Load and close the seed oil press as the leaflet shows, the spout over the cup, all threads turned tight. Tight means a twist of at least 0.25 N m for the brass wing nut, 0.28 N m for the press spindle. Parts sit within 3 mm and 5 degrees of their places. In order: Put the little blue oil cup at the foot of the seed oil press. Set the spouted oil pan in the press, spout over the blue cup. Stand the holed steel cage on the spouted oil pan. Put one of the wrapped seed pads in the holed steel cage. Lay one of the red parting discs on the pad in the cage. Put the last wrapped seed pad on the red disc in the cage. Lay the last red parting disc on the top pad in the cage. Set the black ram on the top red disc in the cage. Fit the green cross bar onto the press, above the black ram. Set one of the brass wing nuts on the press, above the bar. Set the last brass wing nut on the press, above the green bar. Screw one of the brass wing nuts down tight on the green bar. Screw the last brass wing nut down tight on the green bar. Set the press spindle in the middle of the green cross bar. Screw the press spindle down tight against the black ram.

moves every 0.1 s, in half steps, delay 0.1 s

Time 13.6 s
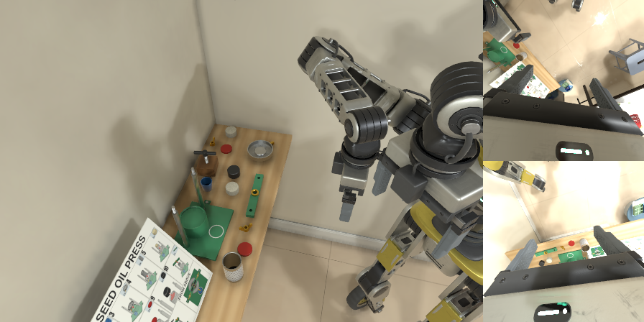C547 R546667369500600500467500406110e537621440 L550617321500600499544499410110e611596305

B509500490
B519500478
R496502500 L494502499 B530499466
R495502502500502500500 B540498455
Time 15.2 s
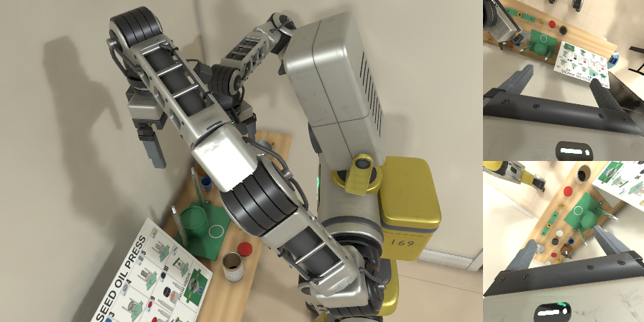C547 R479667412500600500417500444110e514621474 L453617371500600499482499402110e497596321

B521500476
B510500488
R502498496 L504498495
hold
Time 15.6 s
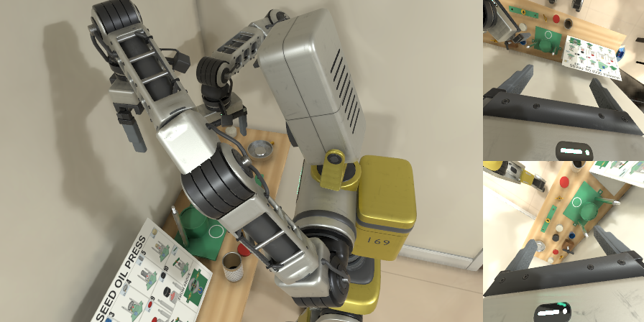C547 R474667419500600500414500449110e513621479 L446617380500600499476499403110e483596328

hold
hold
R499502502
hold
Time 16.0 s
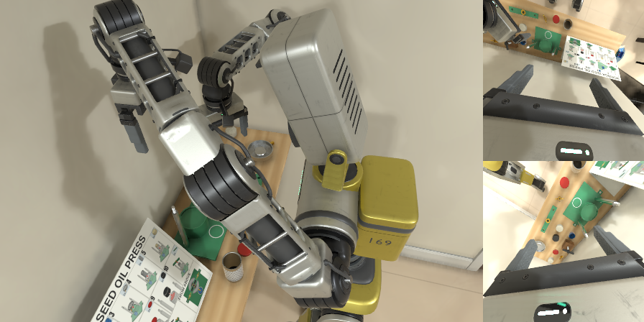C547 R474667418500600500414500449110e513621479 L447617379499600500476499403110e484596327

L500500500
hold
hold
R499504502500500500460
R492526514500498500460
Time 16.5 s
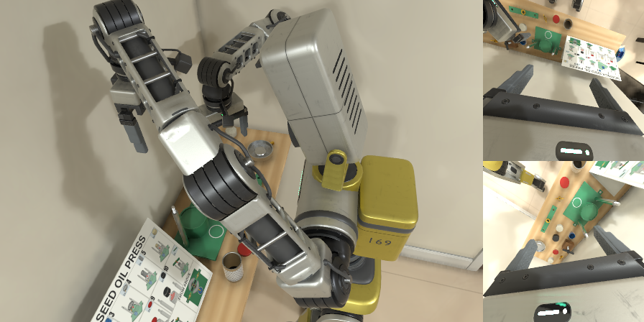C547 R474667418500600500414500449110e513621479 L447617379499600500476500403110e483596327

R481550527500496500460
R472570538500494500489
R468580542500494500500
R467584544500492500500e501542522
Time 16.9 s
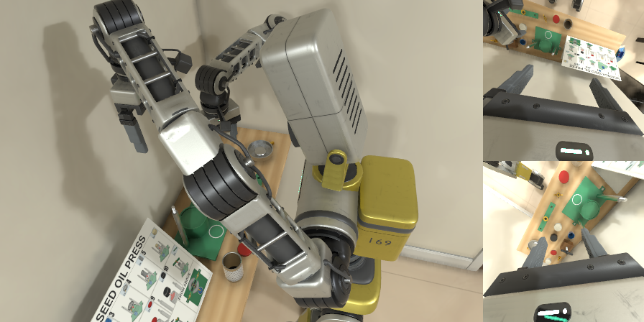C547 R471677424500600500415500447066e512627482 L447617379499600500476500403110e483596327

R469586545500492500500e502540521
R469586545499494502500e501542518
R469584545501494503500
R467584544502492501500
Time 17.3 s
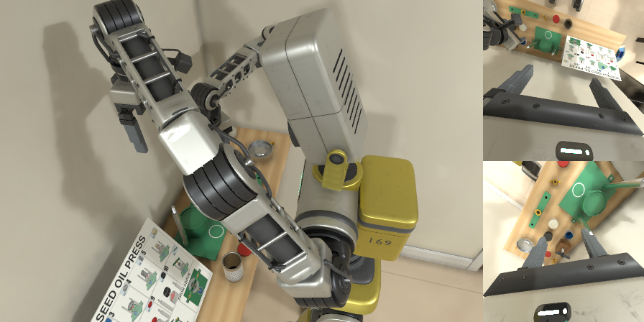C547 R464697434500600499418500442066e512637487 L447617379499600500476500403110e483596327

R467584544500492500500
R468586547500494500500
R468584547500494500500
R469584545499492502500e491536500
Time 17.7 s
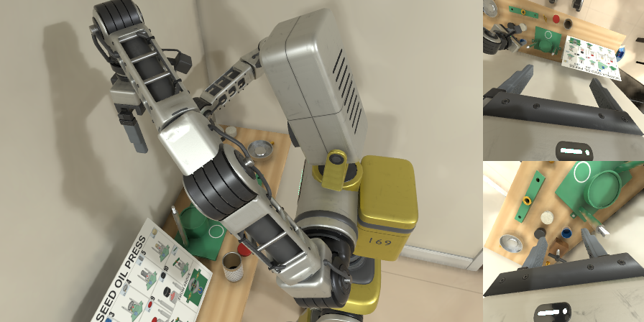C547 R457716444501600500422500438066e511647489 L447617379499600500476500403110e483596327

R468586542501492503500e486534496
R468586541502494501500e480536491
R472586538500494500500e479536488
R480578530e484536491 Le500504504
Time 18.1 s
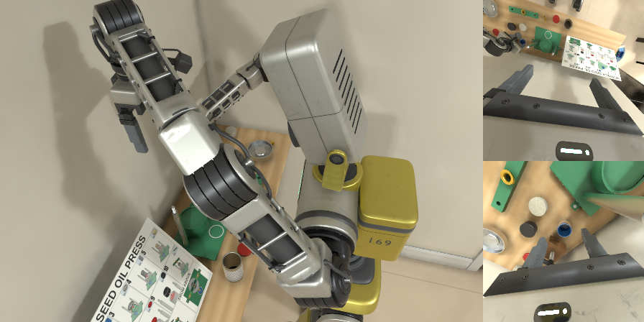C547 R450735454500600500425500433066e508655488 L447617379499600500476499403110e483596327

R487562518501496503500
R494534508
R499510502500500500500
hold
